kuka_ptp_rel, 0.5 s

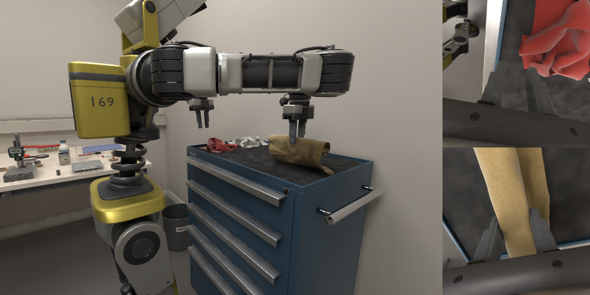R joints 90 36 -85 85 -90 95 -41, 506 -175 494, 0 0 -100, 100 1 0, 33. L joints 123 66 -118 119 -71 79 -41, 373 246 517, 0 -18 -98, 100 1 0, 26. Torso joints 484. Base. Camera -117 -626 614, 55 81 -20, 83 -56 0

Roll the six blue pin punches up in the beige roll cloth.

R: PTP_REL {A1 -3.44, A2 5.16, A3 -1.02, A4 11.50, A5 -1.87, A6 -2.99, A7 6.21}
R: GRIP(24.2)
